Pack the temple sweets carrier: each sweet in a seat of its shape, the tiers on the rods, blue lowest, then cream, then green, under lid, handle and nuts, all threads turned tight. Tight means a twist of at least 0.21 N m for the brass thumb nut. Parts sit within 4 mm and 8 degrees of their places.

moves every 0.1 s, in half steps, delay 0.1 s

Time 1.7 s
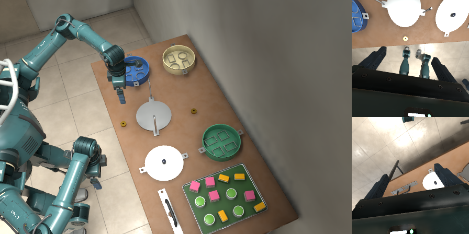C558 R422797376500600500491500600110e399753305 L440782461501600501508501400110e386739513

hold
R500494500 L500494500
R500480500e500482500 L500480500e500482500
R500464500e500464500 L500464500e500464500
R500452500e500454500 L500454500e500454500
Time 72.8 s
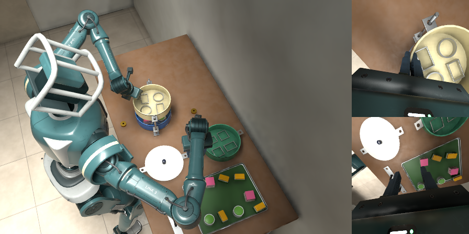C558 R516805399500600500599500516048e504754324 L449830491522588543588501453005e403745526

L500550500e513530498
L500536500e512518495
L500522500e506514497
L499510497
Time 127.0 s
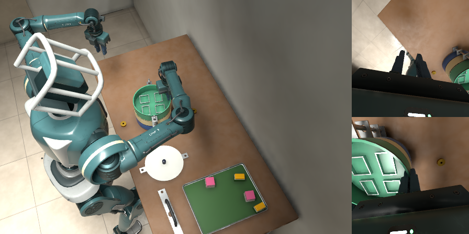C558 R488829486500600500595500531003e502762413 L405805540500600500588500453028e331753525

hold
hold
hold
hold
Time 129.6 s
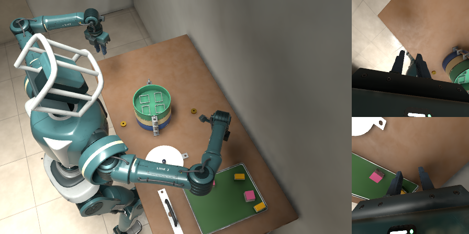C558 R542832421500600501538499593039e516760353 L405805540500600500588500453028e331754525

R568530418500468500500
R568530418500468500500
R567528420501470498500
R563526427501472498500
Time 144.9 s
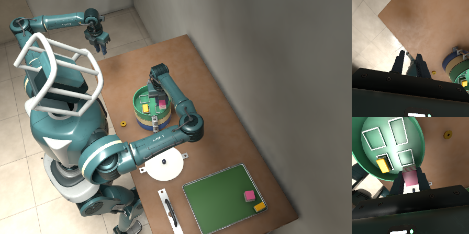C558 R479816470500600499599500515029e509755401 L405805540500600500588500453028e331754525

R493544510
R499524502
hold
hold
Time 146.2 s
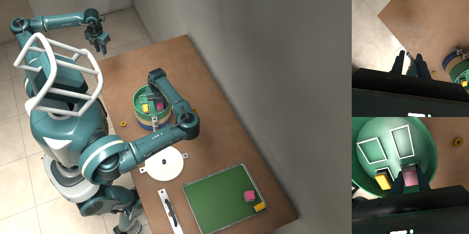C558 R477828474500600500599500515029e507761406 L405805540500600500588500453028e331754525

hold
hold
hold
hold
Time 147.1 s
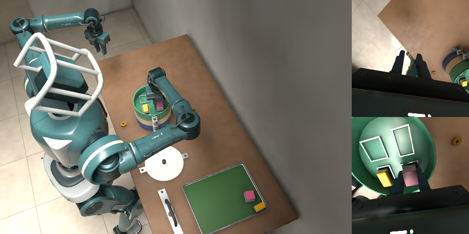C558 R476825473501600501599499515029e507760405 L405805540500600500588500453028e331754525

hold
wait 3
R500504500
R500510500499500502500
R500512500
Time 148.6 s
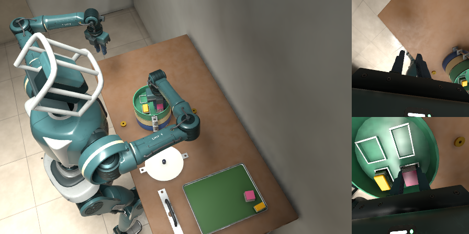C558 R477829473500600501599500515029e507762405 L405805540500600500588500453028e331754525

hold
R500500500500500500519
hold
hold
hold
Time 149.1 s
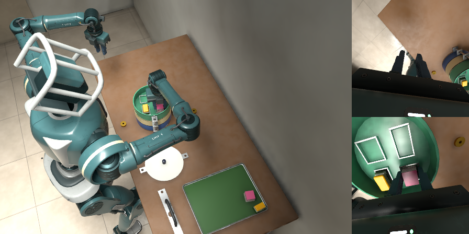C558 R477829473500600501599500515040e507762405 L405805540500600500588500453028e331754525

hold
hold
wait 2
R501480498
R505458496
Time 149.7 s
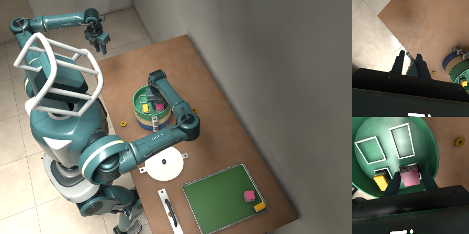C558 R477829473500600501599500515048e507762405 L405805540500600500588500453028e331754525

R515434485
R526426471
R547440450
R561466435
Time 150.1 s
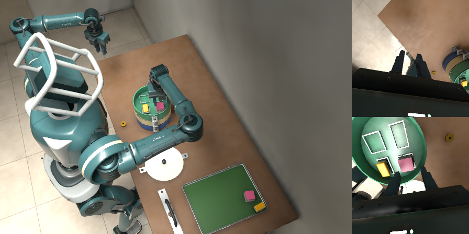C558 R480816469500600501599500515048e509756401 L405805540500600500588500453028e331754525

R571492424
R572510423498500499500
R573522421
R573526421
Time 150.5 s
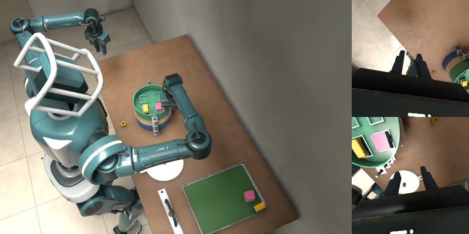C558 R495815453500600501599500515048e515755383 L405805540500600500588500453028e331754525

R575528422
R575526422e501508412
R573526421e495506419
R572526423e492504421
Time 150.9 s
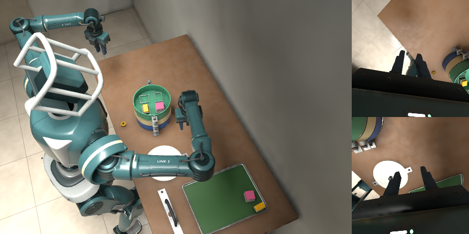C558 R511820437500600501599500515048e517757364 L405805540500600500588500453028e331753525

R572526423
R575524422500502500500
R575526422
R573526421
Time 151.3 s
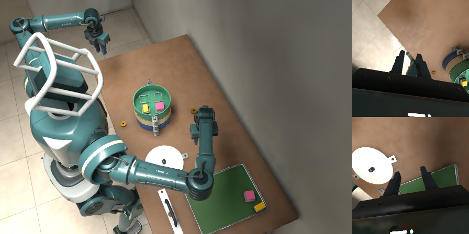C558 R527825421500600501599500514048e515759349 L405805540500600500588500453028e331753525

R572524423
R572526423
R575526422
R575526422
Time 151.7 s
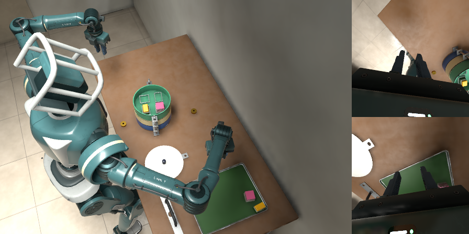C558 R542831405500600501599500514048e511761338 L405805540500600500588500453028e331753525

R572524423
R572524423e492500485
R572526423
R575524422
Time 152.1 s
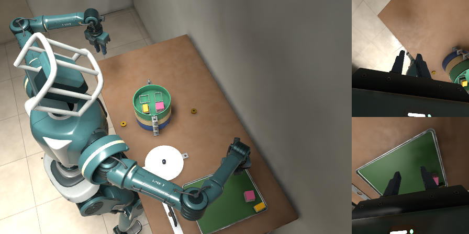C558 R557836388500600501599500514048e509762334 L405805540500600500588500453028e331753525

R571524424501502498500
R566522431
R550518447
R534512466
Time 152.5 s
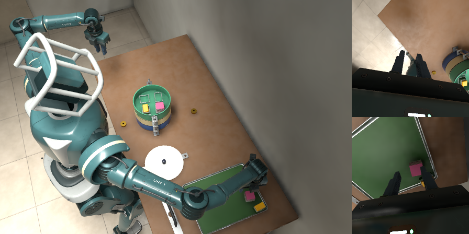C558 R572841373500600502599500513048e510764335 L405805540500600500588500453028e331754525

R516506482
hold
hold
hold
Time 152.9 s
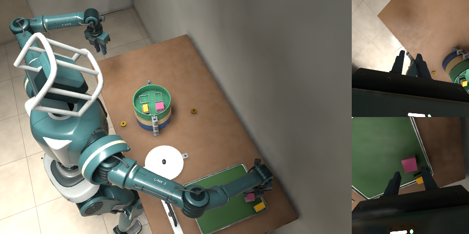C558 R575842370500600502599499514048e510766337 L405805540500600500588500453028e331754525

R500516500
R500532500
R499544502
R501544503
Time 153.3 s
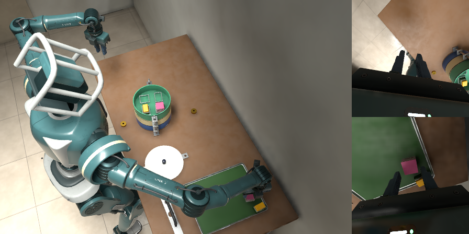C558 R575846370501600501599499513048e511767338 L405805540500600500588500453028e331754525

R500540500
R500532500
R500518500
hold
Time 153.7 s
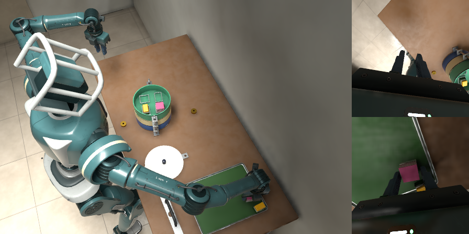C558 R575854370500600501599499513048e511771341 L405805540500600500588500453028e331753525

hold
R500498500498500499479
hold
hold
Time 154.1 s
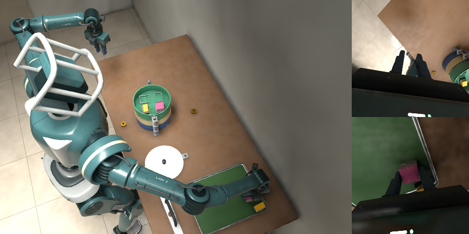C558 R575854370501600501599499514038e511771341 L405805540500600500588500453028e331753525

hold
hold
hold
R495482504
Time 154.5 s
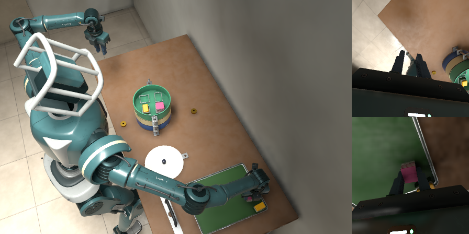C558 R575854370501600501599499514029e511771341 L405805540500600500588500453028e331754525

R487460511
R468444531
R448440552
R433448567e494470477
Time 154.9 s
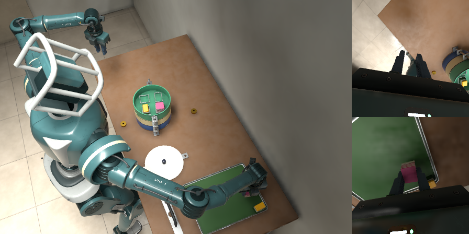C558 R570846375501600501599499514029e510767337 L405805540500600500588500453028e331753525

R427458575
R422466579
R421468578501498503500
R420470580
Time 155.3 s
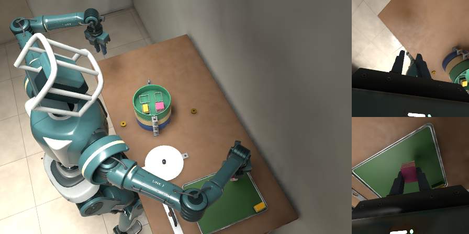C558 R555837390501600500599499514029e509762333 L405805540500600500588500453028e331754525

R422470581
R420472580
R420472580e515490535
R420472580e518486543
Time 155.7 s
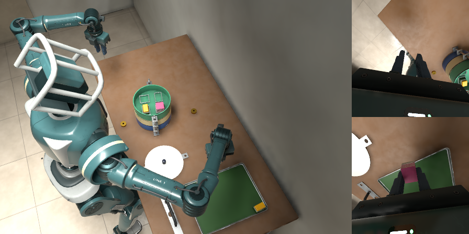C558 R538831406501600500599499514029e511761337 L405805540500600500588500453028e331754525

R420470580
R420472580
R422470579
R420472580
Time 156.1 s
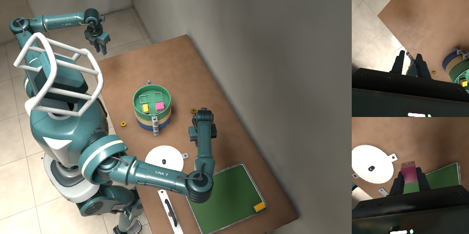C558 R521825423501600501599499514029e514759347 L405805540500600500588500453028e331753525

R420472580
R420470580e509484586 Le498500499
R420470580e504478592
R422470579
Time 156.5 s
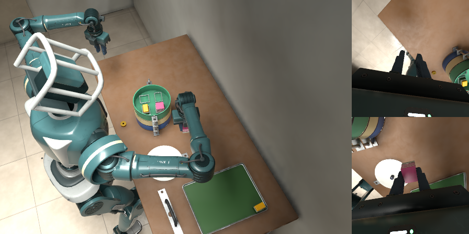C558 R504819439500600500599499515029e517757363 L405805540500600500588500453028e331753525

R422472579
R421472578
R420472580
R420470580500498500500
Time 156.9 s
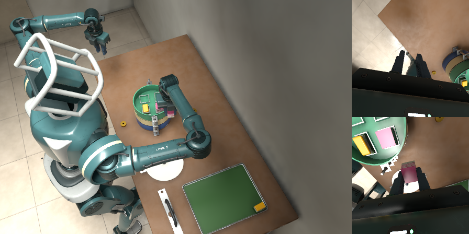C558 R487813456500600500599500514029e515754383 L405805540500600500588500453028e331754525

R422470581
R420476580
R422486579
R429510571
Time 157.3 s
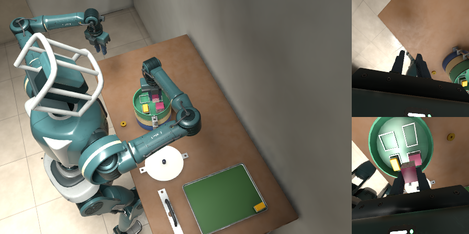C558 R470808473500600500599500515029e507751404 L405805540500600500588500453028e331754525

R438534562
R454560544
R472572528
R488568514
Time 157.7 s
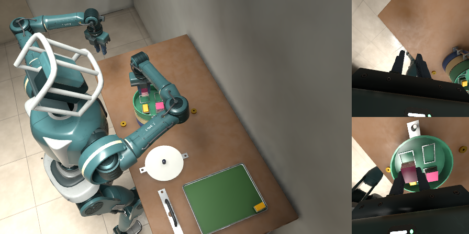C558 R459816484500600500599500515029e497754419 L405805540500600500588500453028e331754525

R496550507
R499528502
hold
hold
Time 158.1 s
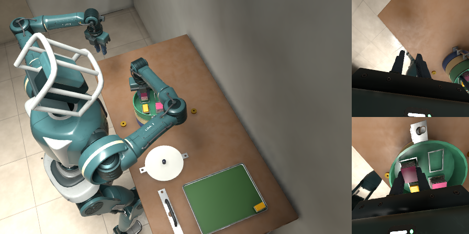C558 R458825486500600500599500515029e495760421 L405805540500600500588500453028e331754525

hold
R500502500
R500506500
R498510499
R498512499
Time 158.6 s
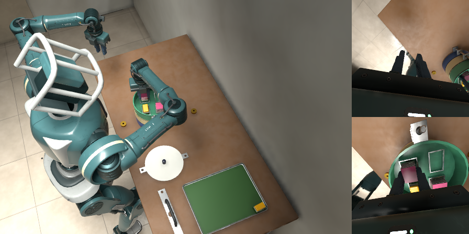C558 R458826485500600500599500515029e495761421 L405805540500600500588500453028e331754525

R500512500
R500512500
R500510500
R500506500
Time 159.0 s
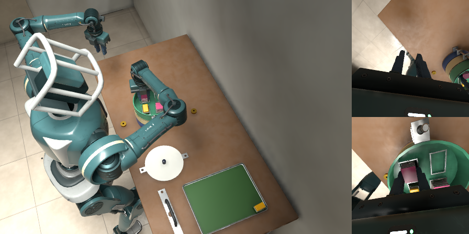C558 R458829485500600500599500515029e495762421 L405805540500600500588500453028e331754525

hold
hold
R500500500500500500519
hold
hold
